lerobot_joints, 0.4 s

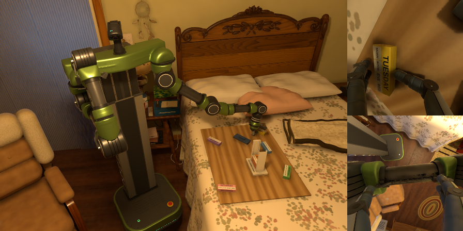R joints 0 79 129 0 112 0, 259 -220 1360, 0 0 -100, 100 0 0, 126, tips 0 -75 146, 12 74 147, -12 74 147. L joints 69 44 41 11 -102 34, 309 812 749, -7 33 -94, 20 -92 -34, 48, tips 0 -13 132, 12 -79 145, -12 -78 145. Torso joints 555. Base. Camera 1257 -347 1881, -74 38 -55, 50 86 -7
{"right_j1.pos": 0.2, "right_j2.pos": 79.2, "right_j3.pos": 129.2, "right_j4.pos": 0.1, "right_j5.pos": 111.6, "right_j6.pos": -0.2, "right_grip.pos": 100, "right_thumb_x.pos": 0.0, "right_thumb_y.pos": -74.9, "right_thumb_z.pos": 145.6, "right_index_x.pos": 11.5, "right_index_y.pos": 73.6, "right_index_z.pos": 146.7, "right_middle_x.pos": -11.5, "right_middle_y.pos": 73.6, "right_middle_z.pos": 146.7, "left_j1.pos": 68.5, "left_j2.pos": 43.8, "left_j3.pos": 41.0, "left_j4.pos": 11.3, "left_j5.pos": -101.6, "left_j6.pos": 34.4, "left_grip.pos": 38, "left_thumb_x.pos": 0.0, "left_thumb_y.pos": -12.9, "left_thumb_z.pos": 132.0, "left_index_x.pos": 11.5, "left_index_y.pos": -78.7, "left_index_z.pos": 144.9, "left_middle_x.pos": -11.5, "left_middle_y.pos": -78.0, "left_middle_z.pos": 145.0, "t1.pos": 555.0, "forward.pos": 0.0, "left.pos": 0.0, "turn_left.pos": 0.0}

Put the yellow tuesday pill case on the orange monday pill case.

{"right_j1.pos": 0.2, "right_j2.pos": 79.2, "right_j3.pos": 129.2, "right_j4.pos": 0.1, "right_j5.pos": 111.6, "right_j6.pos": -0.2, "right_grip.pos": 100, "right_thumb_x.pos": 0.0, "right_thumb_y.pos": -74.8, "right_thumb_z.pos": 145.6, "right_index_x.pos": 11.5, "right_index_y.pos": 73.6, "right_index_z.pos": 146.8, "right_middle_x.pos": -11.5, "right_middle_y.pos": 73.6, "right_middle_z.pos": 146.8, "left_j1.pos": 68.5, "left_j2.pos": 43.9, "left_j3.pos": 41.0, "left_j4.pos": 11.3, "left_j5.pos": -101.6, "left_j6.pos": 34.4, "left_grip.pos": 24, "left_thumb_x.pos": 0.0, "left_thumb_y.pos": -17.9, "left_thumb_z.pos": 127.0, "left_index_x.pos": 11.5, "left_index_y.pos": -64.9, "left_index_z.pos": 149.1, "left_middle_x.pos": -11.5, "left_middle_y.pos": -63.0, "left_middle_z.pos": 149.1, "t1.pos": 555.0, "forward.pos": 0.2, "left.pos": -0.1, "turn_left.pos": 0.0}
